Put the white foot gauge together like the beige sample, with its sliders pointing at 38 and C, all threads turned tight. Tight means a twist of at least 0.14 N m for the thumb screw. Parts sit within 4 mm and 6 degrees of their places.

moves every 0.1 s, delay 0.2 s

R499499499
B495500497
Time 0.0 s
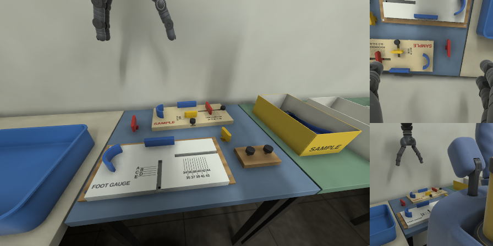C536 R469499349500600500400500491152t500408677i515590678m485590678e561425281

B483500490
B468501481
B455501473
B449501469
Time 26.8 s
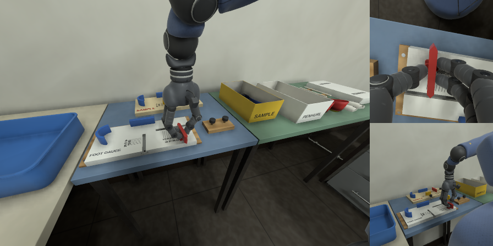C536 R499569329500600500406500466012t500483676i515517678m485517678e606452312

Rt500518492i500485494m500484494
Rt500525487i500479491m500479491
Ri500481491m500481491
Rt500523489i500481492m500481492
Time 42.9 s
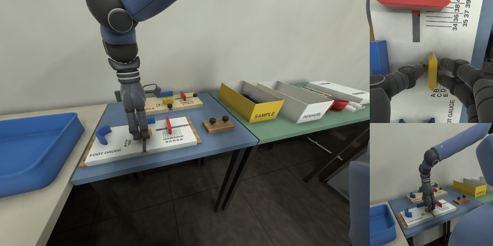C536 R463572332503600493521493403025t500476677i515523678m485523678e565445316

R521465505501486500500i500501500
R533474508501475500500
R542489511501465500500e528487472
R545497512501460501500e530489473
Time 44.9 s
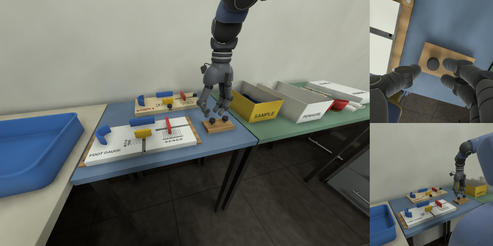C536 R530562350500600500588500548033t500472676i515527678m485527678e622448291

hold
R499505499e505507508
R500510498i500499500e508513515
R500514499t500503499i500496499m500497499e511519520
R499515498t500503500i500496500m500497500e512522522
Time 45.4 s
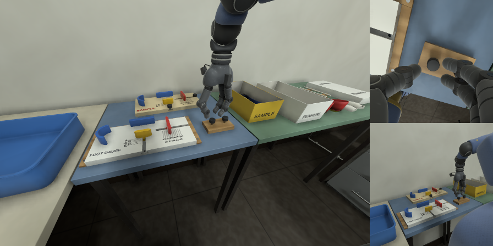C536 R530565350500600500588500548033t500472676i515527678m485527678e624450294

R499513498t500510500i500495500m500490500e511520519
R499509499t500505500i500495500e509515514
R499504499t500504500i500495500m500495500e505509508
Rt500503500i500495500m500497500
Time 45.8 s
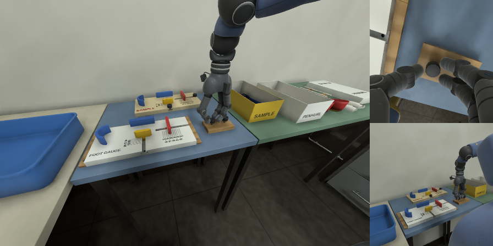C536 R530570349500600500588500548022t500478676i515523678m485522678e626457301

Rt500506498i500496498m500496498
Rt500513495i500491496m500490496
Rt500518492i500487494m500486494
Rt500516493m500487495
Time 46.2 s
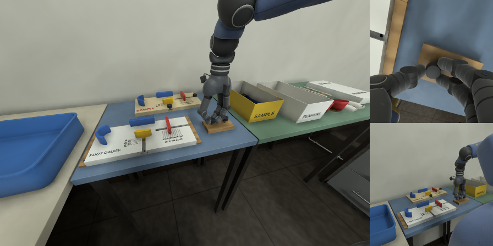C536 R530571349500600500588500548016t500480676i515519678m485518678e627458303

Ri500488496
hold
R499498499t500516494
R499493499
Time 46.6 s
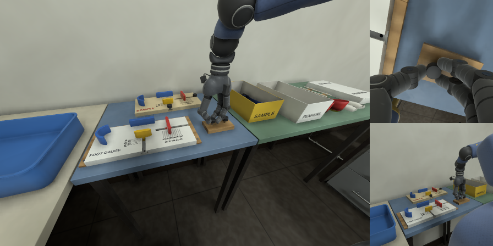C536 R530571349500600500588500548014t500482675i515518677m485517677e627458303

R498487500500499500500
R493482500500493500500
R485479499500485500500
R470485498501471500500t500514494m500488496e475485502
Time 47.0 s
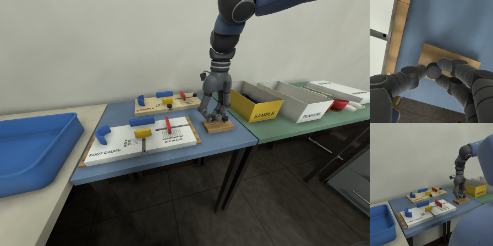C536 R529567350500600500587500550013t500482676i515519677m485517677e627458302

R458494499501460500500t500515494m500487496e465484509
R458504498500458500500t500517493i500486495m500486495e465491515
R465513498500463500500t500519492i500485495m500484494e472498517
R480516499500478501500t500519491i500484494e486503514
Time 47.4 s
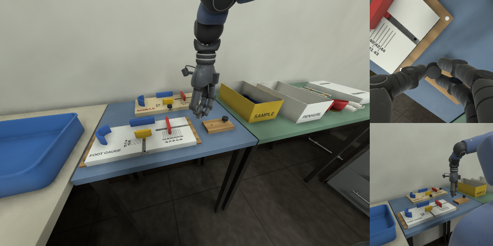C536 R515563350500600500554500584013t500482676i515519677m485518678e616451303

R493515499500491501500t500518492i500485494
R500508499
Rt500512495i500489496m500488496
Rt500511496i500491497m500490497
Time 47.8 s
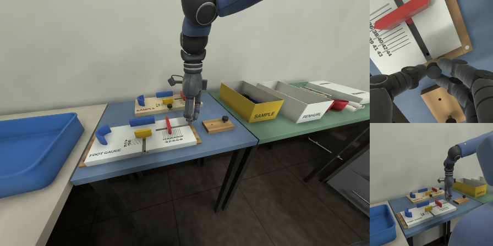C536 R508570350500600500528500596013t500482675i515519677m485517678e607451309

hold
hold
R497502498
R495503496
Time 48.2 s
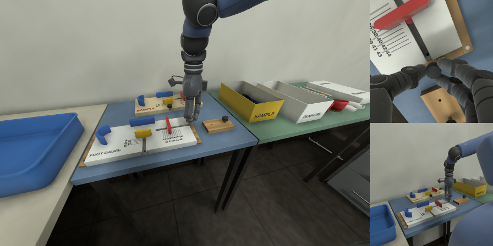C536 R508570350500600500528500596014t500482676i515519678m485518678e608451309

R492502496t500510495i500492497m500491496
R491500496t500510496
R490500497
R491499497t500512496i500491497m500490497
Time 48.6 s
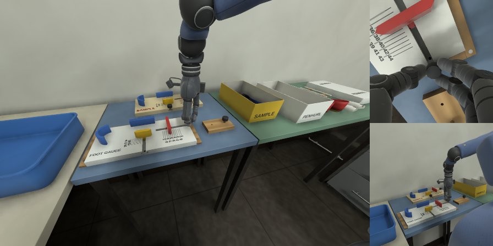C536 R506571349500600500528500596014t500482676i515519678m485517678e606451310

R494500498t500513495i500490497
R498501498m500489496
R499502498
R499502499t500512495i500491496
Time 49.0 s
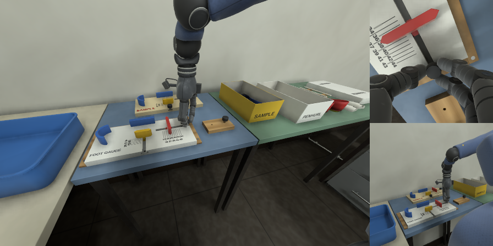C536 R503572348500600500528500596014t500482676i515519678m485518678e604451312

R499501499m500490496
hold
Ri500491497
hold
Rm500489496
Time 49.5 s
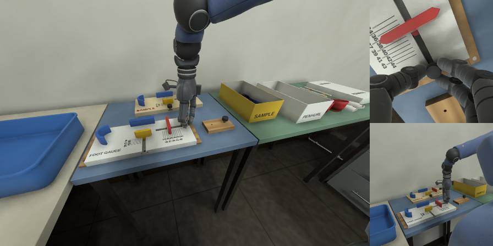C536 R503573348500600500528500596014t500482676i515519677m485517677e604452312

Rt500514494i500489496
Rt500513495i500490497
hold
R499499499500501500500
R499499499500509500500t500514494i500489496m500488496
R498499499500519500500t500513494i500490496m500489496
R498499500500531500500t500512495m500490496e501504504
R498499500500541500500t500514494i500489496m500488496
R498499500500546500500t500517493i500488496m500486495
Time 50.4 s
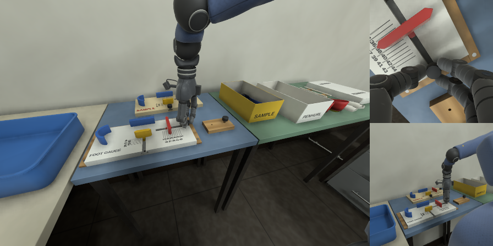C536 R503573348500600500541500591014t500482676i515519677m485517677e604453313

R498499501500548500500t500519491i500485494m500484494e503508508
R498499501500548500500
R499499500500549500500i500486495m500485494e503507507
R499499501500549500500t500519492
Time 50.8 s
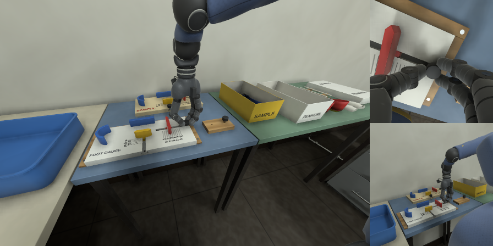C536 R502573348500600500593500537013t500482676i515518677m485517677e605456316

R500499501500549500500
R500498500500548500500e504508506
R500499500500548500500
R500499500500548500500e503507505
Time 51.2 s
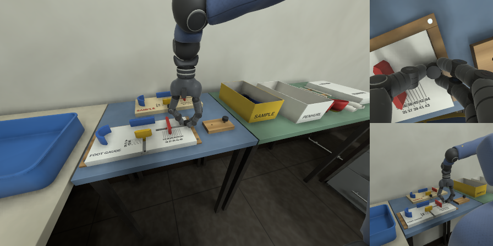C536 R503573349500600500596500473013t500482676i515518677m485517677e606458319

R501498500500548500500
R501498500500549499500
R501499500500548500500e503507506
R501498499500547500500t500518492i500487495m500486494
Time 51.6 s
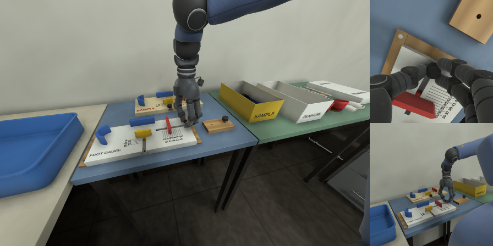C536 R503573349500600500553500415013t500482676i515518677m485517677e608461321

R501498499500546500500
R500499499500546500500e503507504
R500498499500546500500
R500498498500546500500e503506504
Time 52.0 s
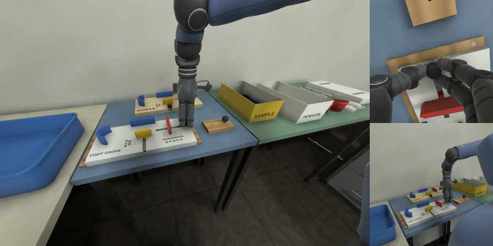C536 R504573349500600500475500403013t500482676i515518677m485517677e609465324

R500498498500546500500
R500498498500547500500e502506504
R500498498500547500500
R499498498500547500500
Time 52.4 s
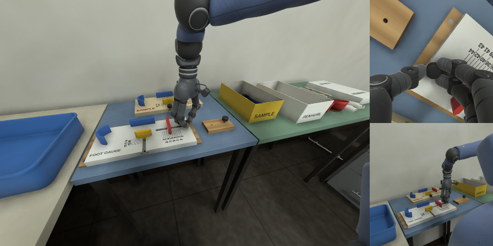C536 R504573349500600500423500436013t500482676i515518677m485517677e610466325

R499498498499546500500e502506504
R499498497499546500500
R499498497500546500500e501505504
R498498498500547500500
